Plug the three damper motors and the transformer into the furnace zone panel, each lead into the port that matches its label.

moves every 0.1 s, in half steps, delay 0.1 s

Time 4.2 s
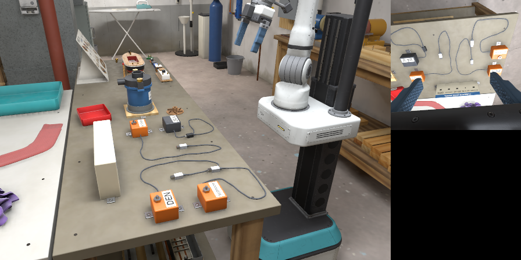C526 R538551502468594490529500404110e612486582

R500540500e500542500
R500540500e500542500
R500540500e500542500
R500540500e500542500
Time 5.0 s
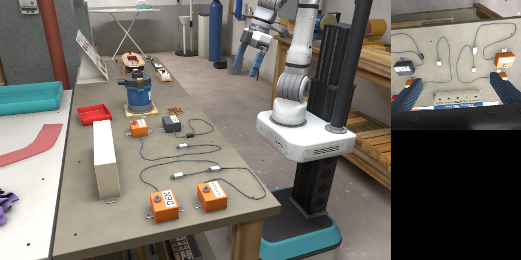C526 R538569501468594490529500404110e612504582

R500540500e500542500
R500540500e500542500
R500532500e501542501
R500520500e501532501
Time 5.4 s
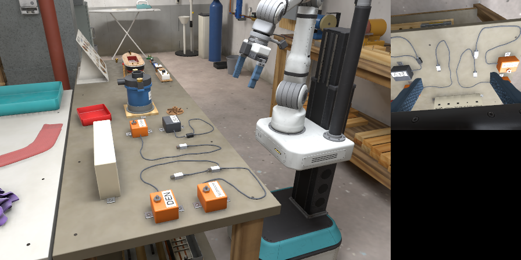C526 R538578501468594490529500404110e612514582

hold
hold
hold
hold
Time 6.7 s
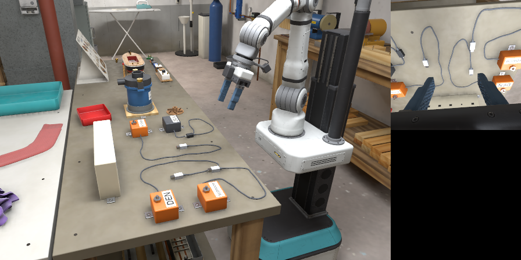C526 R521594488465593488532500405065e599517564

R432560443497496506500
R432558443498496507500
R433556445
R438554448498496504500
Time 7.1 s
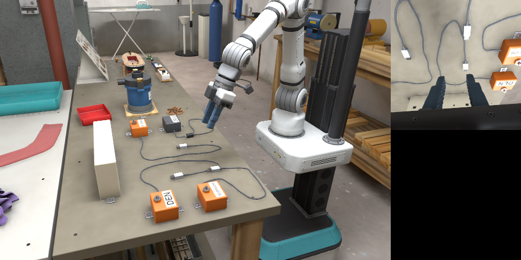C526 R506608476462591486535500406032e586520549

R447546457497496506500
R456536464
R469524475498498504500
R479516484
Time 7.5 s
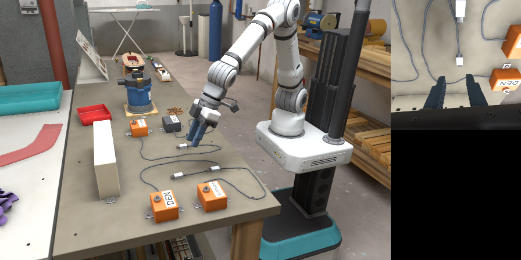C526 R494618467460590484537500407032e575526538

R490506493
hold
hold
hold
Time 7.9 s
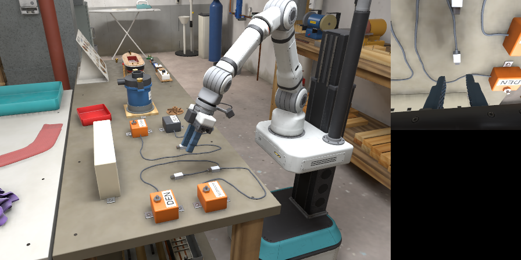C526 R491620465459590484537500407032e572528536

R497514497500500497500
R492532494502500496500
R485552492503502492500
R481562491503502489500
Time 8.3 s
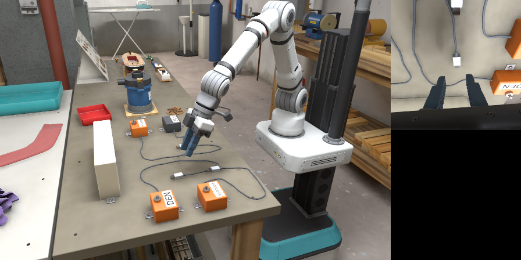C526 R490625464461591485537500407032e570529534

R481566491503502489500
R482562489503502492500
R485552492502502496500
R487540495
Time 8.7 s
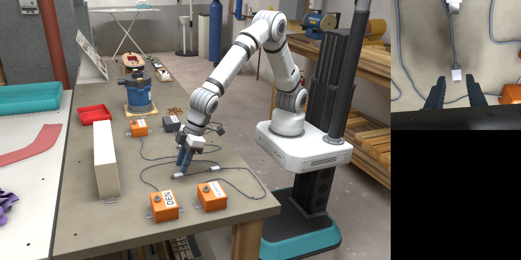C526 R485639462468594488535500407032e562536527

R492528497
R494516497
R497508500
hold
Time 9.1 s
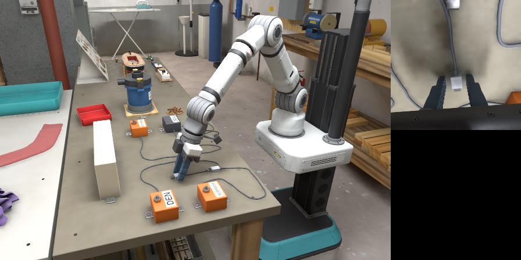C526 R484644461468594488535500406032e559540524

hold
R501498499500500500468
hold
hold
hold
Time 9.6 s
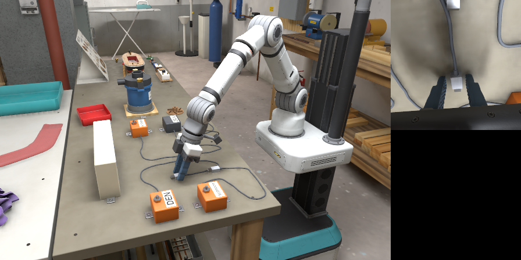C526 R484644461468594488535500406027e559540524

hold
hold
hold
hold
R497486503
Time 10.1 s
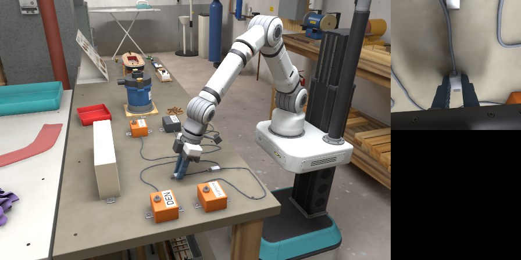C526 R484644461468594488535500406017e559540524

R493468507
R484444515
R474430524
R454438542500502500500
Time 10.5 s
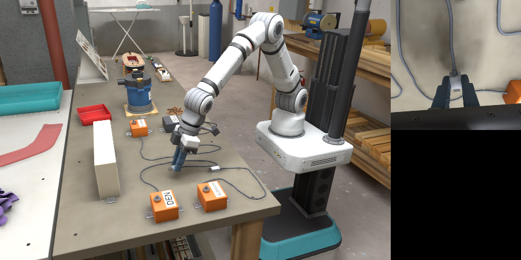C526 R481635463468594488535500406017e560538527

R437460561
R428482572500504500500
R426492576
R425498578500504503500
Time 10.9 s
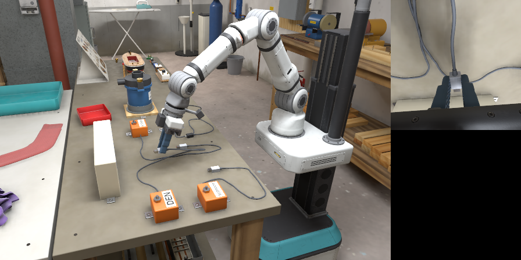C526 R468628477468594488533499406017e557536534

R425500578500504503500
R425500578501504501500
R425500575501504501500
R424502565
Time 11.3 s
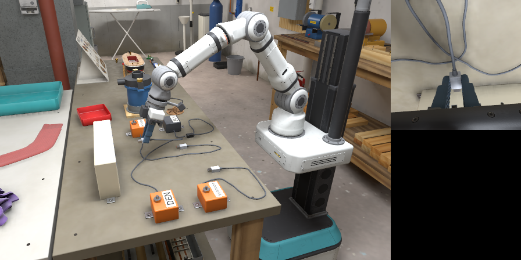C526 R452628494467594489531500405017e549538540

R427506551500502503500
R435510530
R446512512500502500500
R462510500
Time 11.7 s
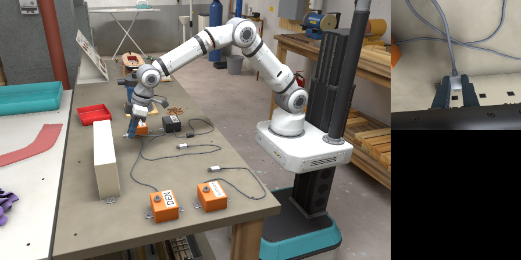C526 R437630504466593489530500404017e540544543

R478506496
R490502495
hold
R500500500
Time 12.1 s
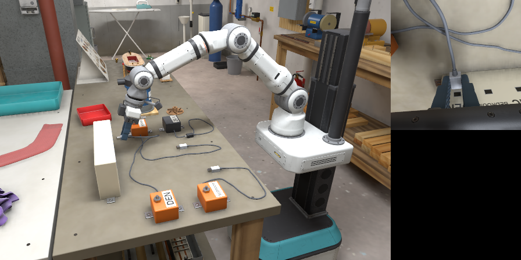C526 R432631503466593490529500404017e535549542

hold
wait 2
R497498500
R494500500
R492502500
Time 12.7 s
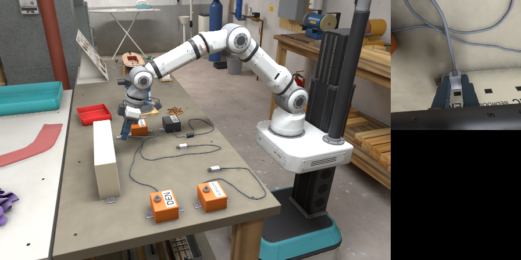C526 R432631503466593490529500404017e535549542

R490500498
R489498497
R490498495
R490500495
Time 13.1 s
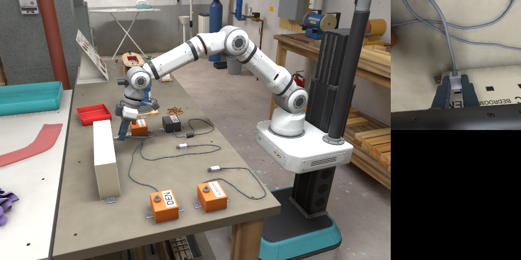C526 R429631503466594490529500404017e533551541

R492500497
R490500498
R489500497
R486500497
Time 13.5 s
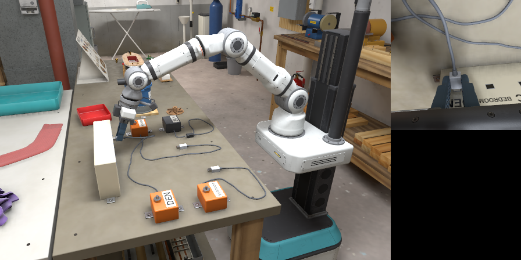C526 R428631502467594490529500404017e532553541

R486500497
R485500495
R482500495
R482500495
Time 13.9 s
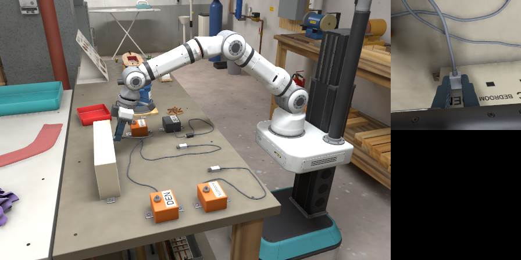C526 R426631502467594490529500404017e530555540

hold
hold
R494500500
R501500501
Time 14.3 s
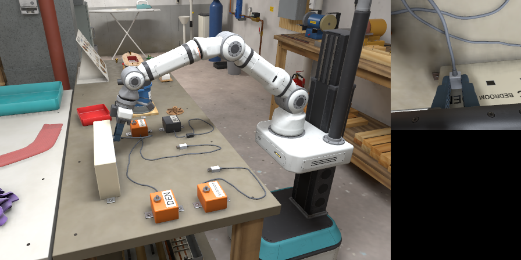C526 R426631502467594490529500404017e529556540

hold
hold
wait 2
R503500503
R503498503
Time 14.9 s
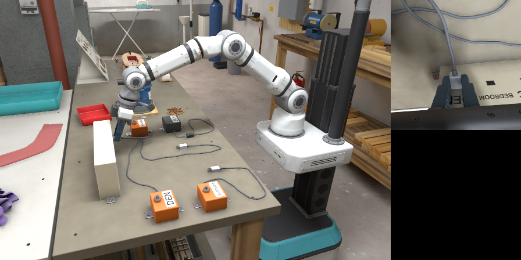C526 R426631502466593490529500404017e530554540

hold
hold
R501498501500500500500
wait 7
R500498500500500500515
hold
hold
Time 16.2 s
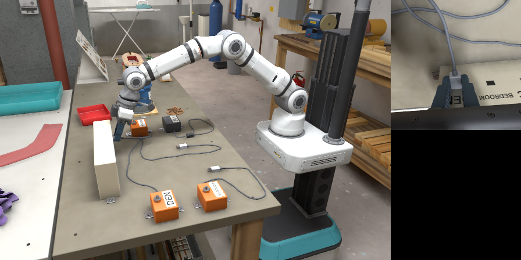C526 R426631502466593489529500404017e530554541

hold
hold
hold
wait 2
R508486503
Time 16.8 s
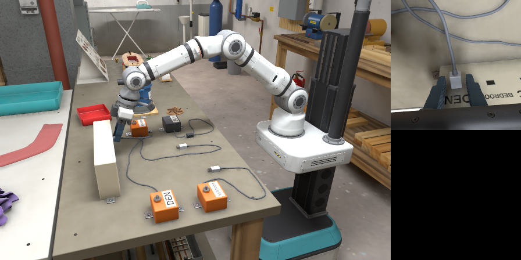C526 R426631502466593489529500404032e530554541

R521472508
R543458512
R565456514
R587470515501500499500
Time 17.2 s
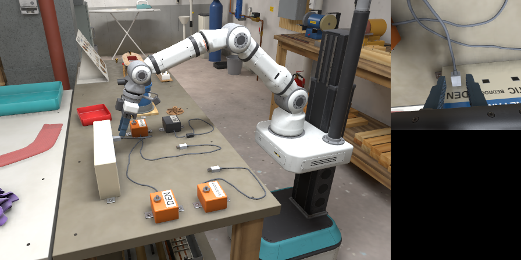C526 R433625503466593489529500404032e535549542

R600490517
R605502517
R607506519
R608508517
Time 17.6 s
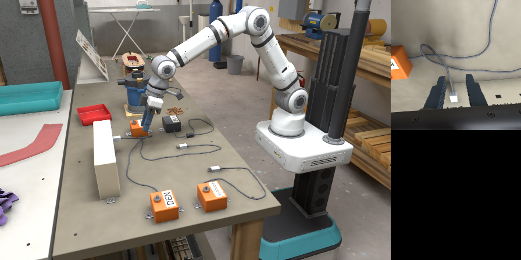C526 R454623507466593490529500404032e551534547

R605512517
R600522517
R591530514500500497500
R574534513
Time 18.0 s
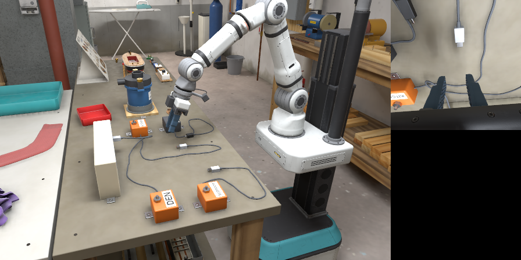C526 R477626510466593490529500404032e567525551

R558532509
R539526507501500499500
R525518504
R513508502
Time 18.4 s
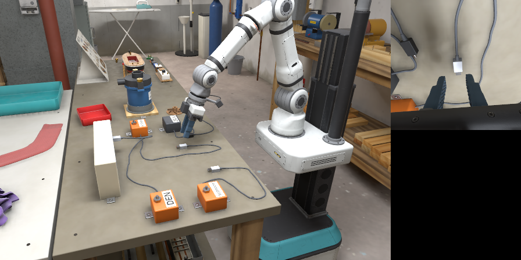C526 R488633511467594490529500404032e573523553

hold
R500500500
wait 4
R499500499
hold
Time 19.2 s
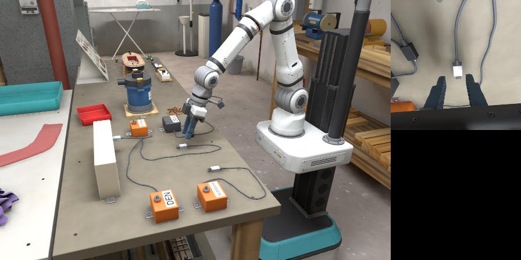C526 R489633512467594490529500404032e574522553

hold
hold
R497514497500502500500
R495532494
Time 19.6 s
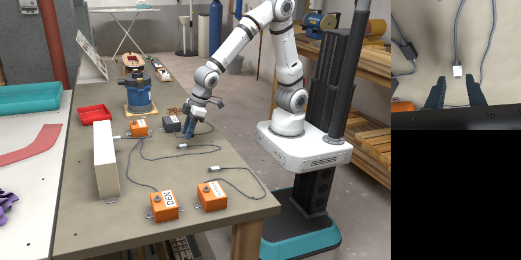C526 R489634511467594490529500404032e574523553

R490542493500502500500
R489540494
R492530497
R493518498
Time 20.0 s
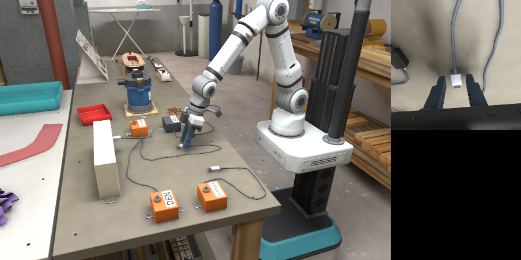C526 R487642510467594491528500404032e568525550

R497508500
hold
hold
R500500500500500500468
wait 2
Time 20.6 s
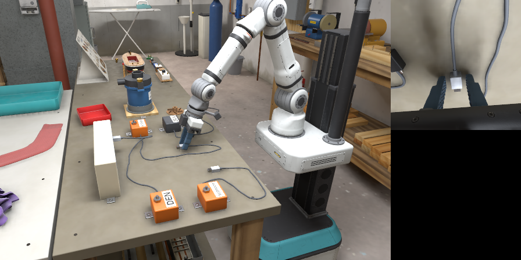C526 R486644510467594491528500404032e566526549

hold
hold
hold
hold
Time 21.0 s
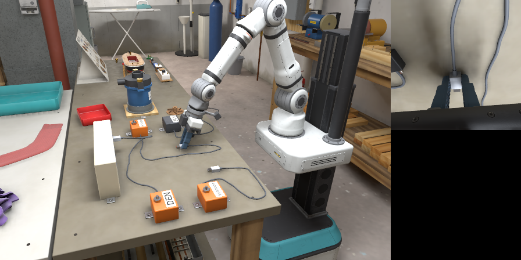C526 R486644510467594491528500404017e566526548

hold
R499486499
R496470493
R492448483
R486436473
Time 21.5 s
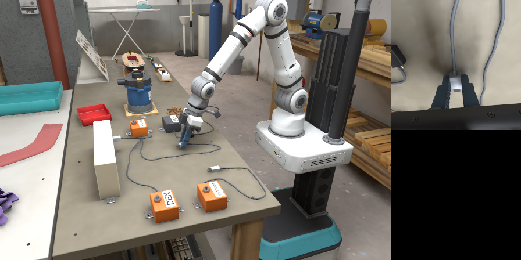C526 R486641509467594490528500404017e567526549

R478440452
R469456431
R461478416
R460494412
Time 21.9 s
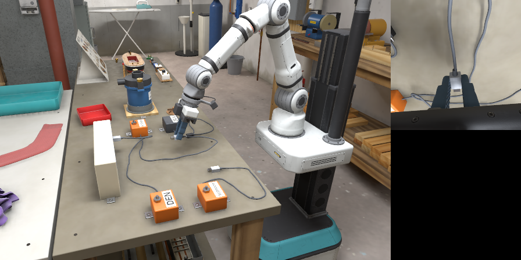C526 R481629499467594491528500404017e568526547

R460500412499498501500
R461500411
R460498412
R460500412
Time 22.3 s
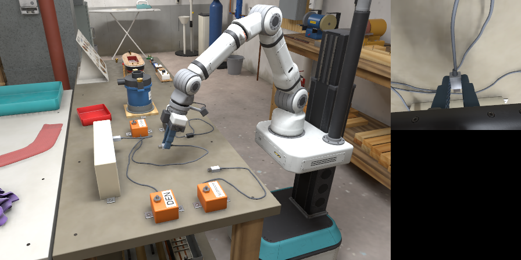C526 R472628480467594491529500404017e559534536

R461500411
R460500412497498503500
R455504422
R452508433
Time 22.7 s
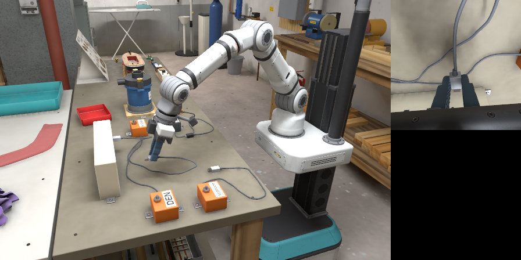C526 R463628461466594490529500404017e550545524

R452510451
R459510467
R470508485
R479506492
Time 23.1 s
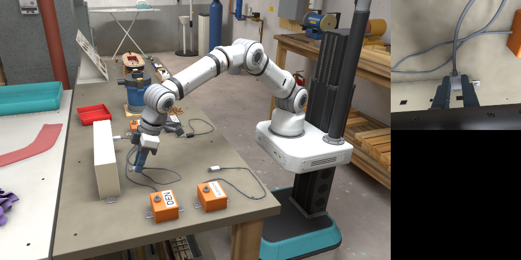C526 R452630450466594489529500404017e542559515

hold
hold
hold
hold
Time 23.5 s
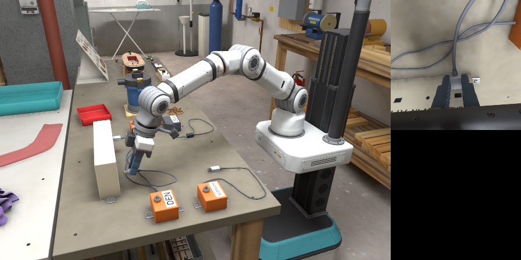C526 R450631448466593489529500404017e540562514

R500500500
hold
R496500498
R492498497501500499500
R490498495
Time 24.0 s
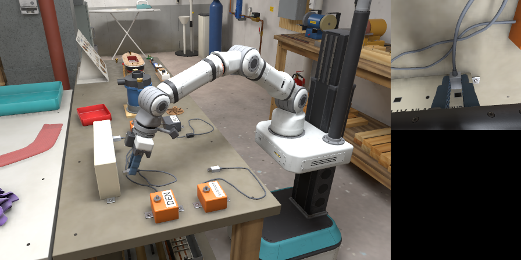C526 R449631448466593489529500404017e540563514

R490498495
R489500497
R489500497
R490500498
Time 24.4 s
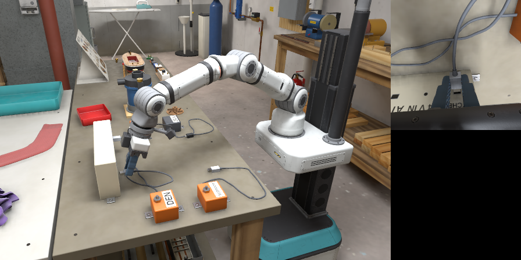C526 R447631447466594490529500404017e538567513

R490498498
R489498497
R487498495
R486498497
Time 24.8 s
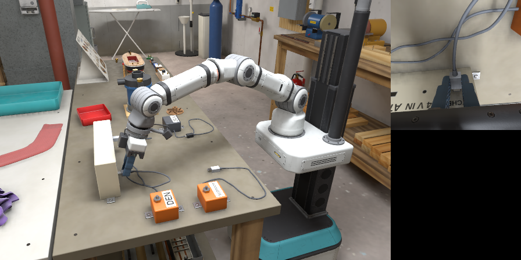C526 R445631447467594490529500404017e536570512

R486498497
R485498495
R482500495
hold
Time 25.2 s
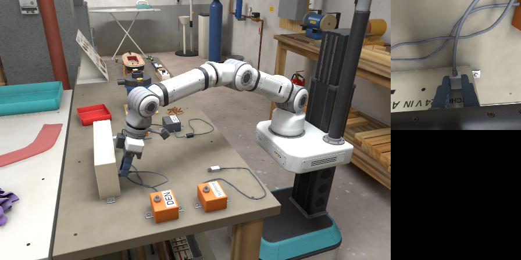C526 R443631446468594490529500404017e534574511

hold
R496498498
R501498501
hold
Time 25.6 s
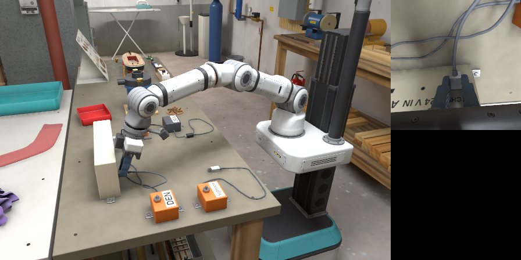C526 R443631446467594490529500404017e534575511

hold
R501498501
hold
hold
R501498501500500500515
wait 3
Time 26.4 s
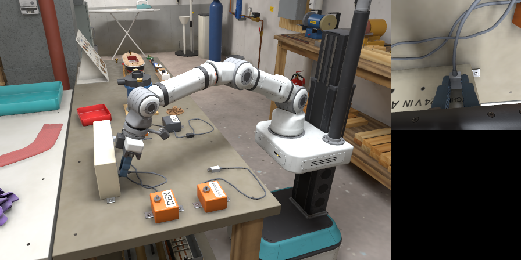C526 R443631446467594490529500404020e534573511

hold
hold
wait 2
R507488502
R517474506
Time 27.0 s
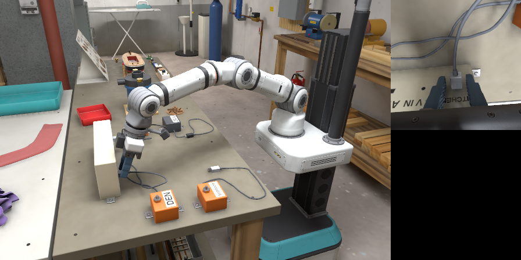C526 R443631446467594490529500404032e535573511

R536458513
R554454521
R574468527
R586486532
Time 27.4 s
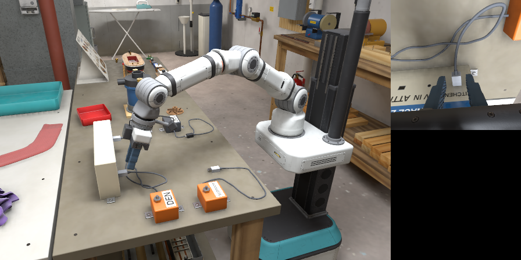C526 R450623449466594490529500404032e541561515

R593498534
R595502535501502499500
R595504535
R593504534
